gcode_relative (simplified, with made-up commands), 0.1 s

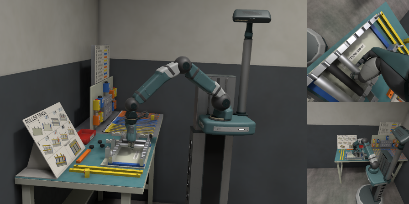R 191 -519 51, -59 4 -81, 80 -11 -59, 12, tips 16 28 124, 16 66 126, 7 45 62. Base. Camera 1882 -541 628, -98 7 -19, 7 100 4

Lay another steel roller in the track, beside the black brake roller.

G91 G1 X0.9 Y0.4 Z0.9 A0.0 B0.0 C0.0 S12.2
M100 (thumb) -0.1 -1.2 0.1
M100 (middle) 0.0 -1.0 5.1
